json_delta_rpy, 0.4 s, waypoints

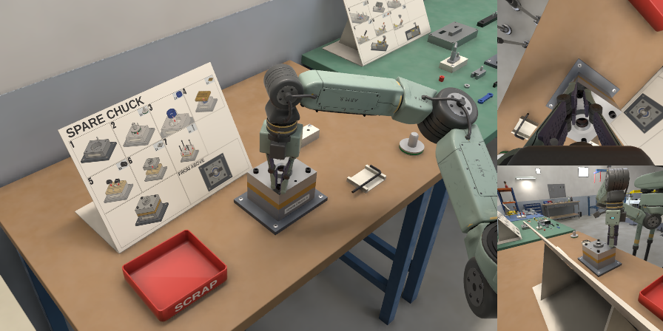R 707 99 118, 0 0 -100, 81 59 0, 10. Base. Camera 81 730 880, 59 -51 -63, -66 -75 -1

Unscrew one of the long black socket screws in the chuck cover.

{"arm": {"position": {"x": -0.8, "y": 0.6, "z": 0.0}, "rotation": {"roll": 0.0, "pitch": 0.0, "yaw": 54.7}, "grip": 0.00}, "base": {"forward": 0.0, "left": -0.1, "turn_left": 0.0}}
